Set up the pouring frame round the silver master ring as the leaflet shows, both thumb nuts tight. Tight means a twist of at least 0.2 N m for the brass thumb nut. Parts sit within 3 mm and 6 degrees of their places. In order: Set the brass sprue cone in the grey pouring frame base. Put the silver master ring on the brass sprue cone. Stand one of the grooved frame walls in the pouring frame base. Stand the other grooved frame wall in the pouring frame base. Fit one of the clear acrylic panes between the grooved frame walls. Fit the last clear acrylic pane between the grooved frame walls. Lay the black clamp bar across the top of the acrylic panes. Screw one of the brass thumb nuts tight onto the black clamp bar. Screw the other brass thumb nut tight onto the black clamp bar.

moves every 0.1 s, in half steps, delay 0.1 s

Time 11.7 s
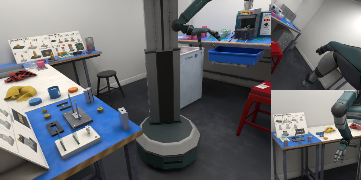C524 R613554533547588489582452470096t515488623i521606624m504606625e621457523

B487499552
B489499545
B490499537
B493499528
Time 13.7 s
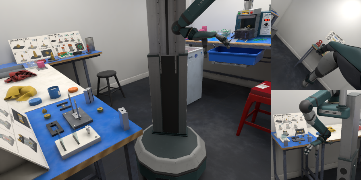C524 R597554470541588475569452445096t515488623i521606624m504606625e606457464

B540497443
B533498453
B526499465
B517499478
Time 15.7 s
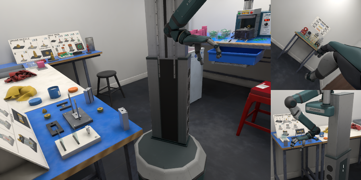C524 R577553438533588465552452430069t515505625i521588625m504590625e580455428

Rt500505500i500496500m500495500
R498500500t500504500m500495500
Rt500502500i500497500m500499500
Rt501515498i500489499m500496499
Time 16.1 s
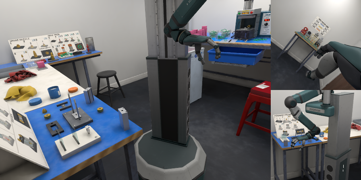C524 R576553438533588465552452430060t515510625i521584625m504586625e580455428

R504500491t500504500i500497500m500498500
R515500476498502498500t500495500i500504500
R518498449496506499500
R511498418493514497500
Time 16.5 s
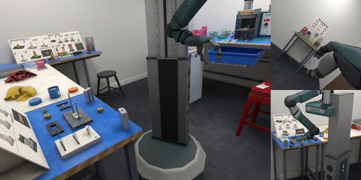C524 R578554434533587464552451430056t515513624i521582625m504584625e579454427

R489498394491524496500i500501500
R461498386491532496500
R433500390491536496500
R413500400491538498500
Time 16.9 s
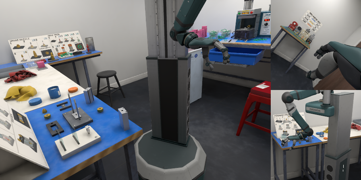C524 R574553413528584454537446424060t515509624i521584625m504584625e570448419

R397500412494538499500
R387500422496538501500
R379502434496538501500
R374502448498538502500
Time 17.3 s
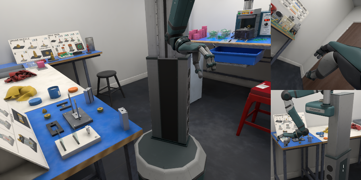C524 R553553395515582444515443420060t515509624i521584625m504584625e549447410

R368504459500538502500
R365502470502538502500
R363504483502538502500
R361504493502538502500
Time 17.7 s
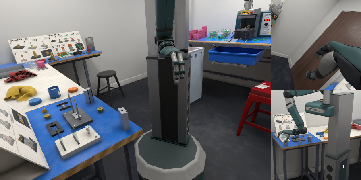C524 R527554386499582443494443418060t515509624i521584625m504584625e526445407

R362506504504538501500
R362506514506538501500
R364506526506536501500
R366506535504536501500
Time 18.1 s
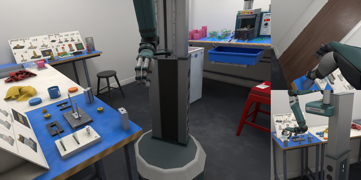C524 R499555387485584448473446421060t515509624i521584625m504584625e505443409

R369506545504536501500
R370508553504536499500
R374508562504536499500
R381510573504536499500
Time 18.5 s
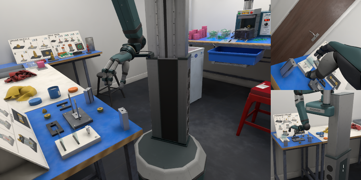C524 R472557396473585455453448429060t515509624i521584625m504584625e484443418

R389510582504536499500
R395512589504536499500
R403512591504534499500
R415510590502532500500
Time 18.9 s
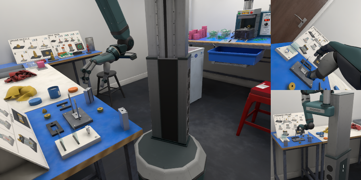C524 R450559413464587465436450442060t515509624i521584625m504584625e467443431

R435508578500526502500
R456508559500518502500
R475504536502512500500
R489502517
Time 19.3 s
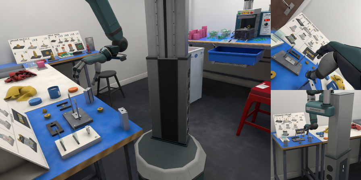C524 R437561427458587472427450453060t515509624i521584625m504584625e457444445

hold
R498500502500500502500
hold
hold
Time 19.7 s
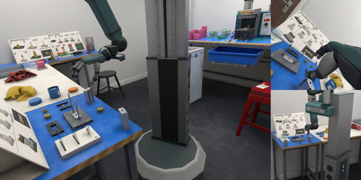C524 R437561428458587473427450453060t515509624i521584625m504584625e456445445

Ri500501500m500499500
Rt500495501i499506501m500488496
Rt500487500i497514500m500471481
Rt500482499i495518499m501465463
Rt500484498i495514498m502475461
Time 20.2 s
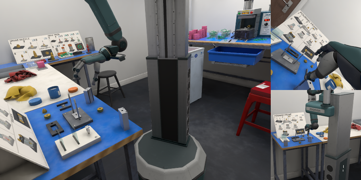C524 R437561428458587473427450453065t515497625i518598626m505555605e456445445

Ri497507498m502489473
hold
Rm500498493
Rm500500496
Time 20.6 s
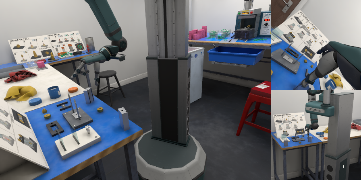C524 R437561428458587473427450453070t515488623i515602625m506544577e456445445

R491500498t500511501i500488500m500500497
R478500495500502500500
R455502489498504502500t500514501i500489500
R431502484496506509500t500512500i500489500
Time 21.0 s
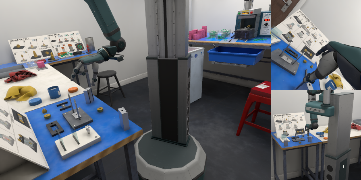C524 R432561427457586473427449454052t515500624i515590625m506544574e456444446

R414504482493506514500t500512500i500488500
R404508482494506518500t500512500i500489500
R405510486496508511500t500511500i500489500
R410512489502506500500t500510500i500495500
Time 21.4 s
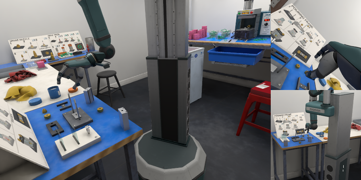C524 R413563423448580472430441460030t515514625i515576626m506544574e454449450

R410516491512506481500t500505500
R406522490522506462500t500506499i501490498m500500499
R406530492530506448500t500502500i500497500m499500500
R413538495530504442500t501509498i501491498m500500499
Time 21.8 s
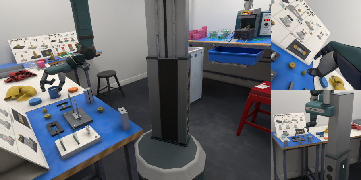C524 R396567421462591483420458457020t515521624i516568625m506543574e452445453

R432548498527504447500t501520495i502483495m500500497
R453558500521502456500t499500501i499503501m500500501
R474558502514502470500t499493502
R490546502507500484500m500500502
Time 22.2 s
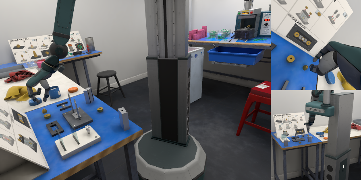C524 R384580421497600501411498455013t515527624i516567625m506543574e452453456

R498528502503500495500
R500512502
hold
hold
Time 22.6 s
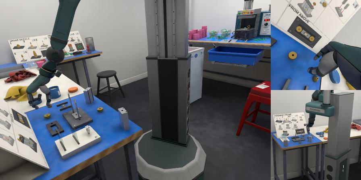C524 R384583422499600502411500455019t515523624i515570626m506543574e454457457

hold
hold
R500490510500502500500
R501482524500504500500
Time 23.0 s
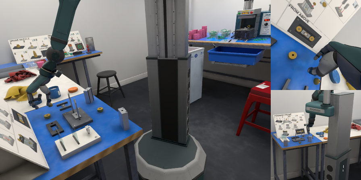C524 R384583422499600502411500455019t515523624i515570626m506543574e454457457

R500476545500508500500
R499480562500510500500
R497494562500510500500
R499510551500508500500
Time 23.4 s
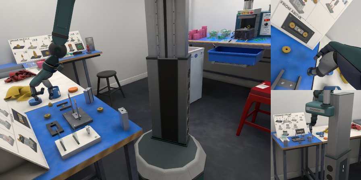C524 R384579433499600502408500461019t515523624i515570626m506543574e449449461

R501522531
R499524515500502500500
R499516504
hold
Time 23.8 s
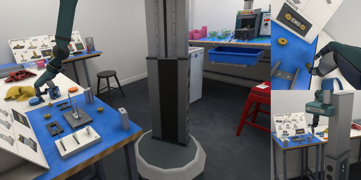C524 R384583437499600502407500464019t515523624i515570626m506543574e449452463

hold
hold
R502514500t500502500i500499500
R502526500
R500532500
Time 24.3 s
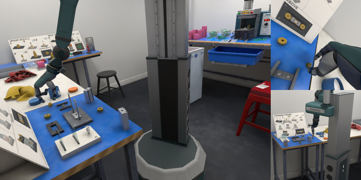C524 R384585437499600502407500464018t515523624i515570626m506543574e450456464

R500528500
R500518500
R500506500500500500500
hold
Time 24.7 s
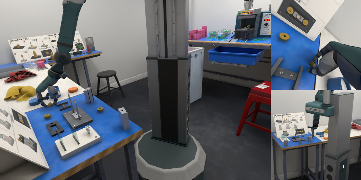C524 R384590437499600502407500464017t515524624i515569626m506543574e452461464

hold
Rt500505500i500494500
hold
Rt500505500i500494500
Rt500505500i501493500
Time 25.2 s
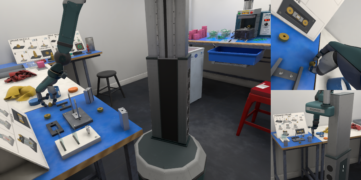C524 R384589437499600502407499464011t515529624i515565626m506543574e452461464

Rt500504500i501493500
Rt500505500i501492499
Rt500502499i500494498
Rt500506498i501491497m500500498
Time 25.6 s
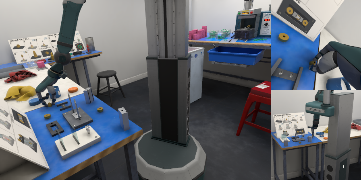C524 R384589437498600502407499464006t515531625i515562627m506543574e452461464

Rt501508497i502490497m500500497
Rt501509497m500500497
R502500502m500500497
R504488501m500500497
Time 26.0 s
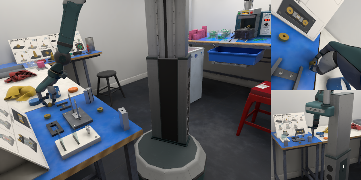C524 R384589437499600502407500464005t515532624i516561626m506544571e452460464

R504470499t501508498m500500497
R506448490500498500500
R513436483500496500500m500500497
R523436473500492500500
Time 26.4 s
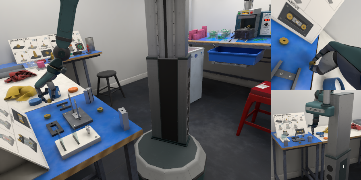C524 R385582436499600502407500463006t515531624i516560626m506544568e450453463

R533442464502490500500m500500497
R542448456500490498500
R545456453500490498500m500500497
R549462450500488498500
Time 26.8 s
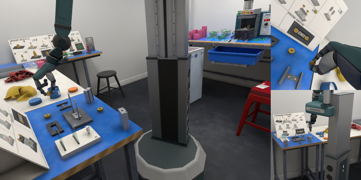C524 R393569427498600502410499456006t515531624i516560626m506544564e450436456

R552468450502486500500
R554470449500486500500m500501499
R559474450500486498500
R559478450500486498500
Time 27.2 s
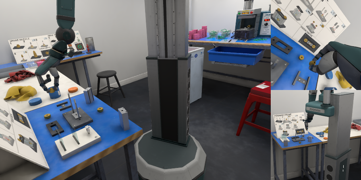C524 R403564419498600502414500448006t515531624i516560626m506544563e452429450

R561482452500486500500
R564486455500486500500
R566490455500486498500
R568496456500486498500
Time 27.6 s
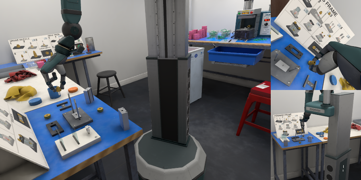C524 R415560409498600502420500440006t515531624i516560626m506545562e457423443

R567502459500486500500
R556514467500488500500
R542530476500490500500
R524552487
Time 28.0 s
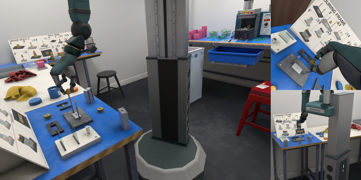C524 R428562402498600502426500433006t515531624i516560626m506545562e462422436

R509568494
R502572500
R502566500
R502552500
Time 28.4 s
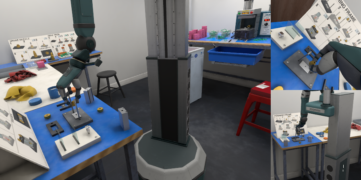C524 R429575401498600502427500432006t515531624i516560626m506545562e463435435

R500536500
R500518500
hold
R500500500
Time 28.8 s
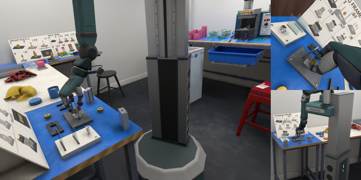C524 R430582401498600502427500432006t515531624i516560626m506545562e464443435

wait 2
R498504500
R496508501
R496510501
R498512498
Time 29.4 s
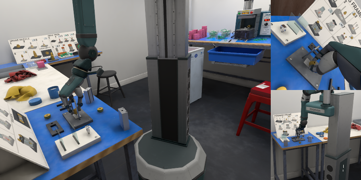C524 R429583401498600502427500432006t515531624i516560626m506545562e464444435

R500512500
R500510500
hold
hold
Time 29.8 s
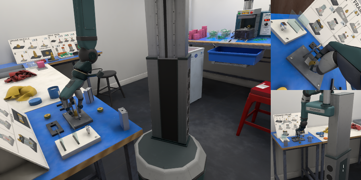C524 R429585401498600502427500432006t515531624i516560626m506545562e464447436

Rt502507499i501493498
Rt501503499i500497499
Rt500499500i500501500
Rt500497500i500503500
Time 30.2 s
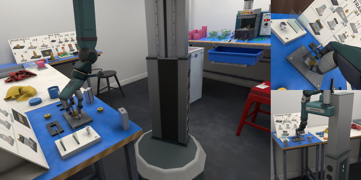C524 R429585401498600502427500432007t516531624i516561626m506545562e464447436

Rt500496500i500505500
Rt499492500i499509500m500499504
Rt499496500i499506500
Rt500499500m500500506
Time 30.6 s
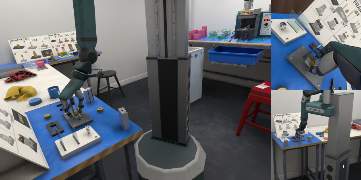C524 R429585401498600502427500432017t515525624i516568626m506544565e464447436

Ri500500499m500500506
Rm500500503
Rm500500502
Rm500500502
hold
Rt500502500i500498500m500500503
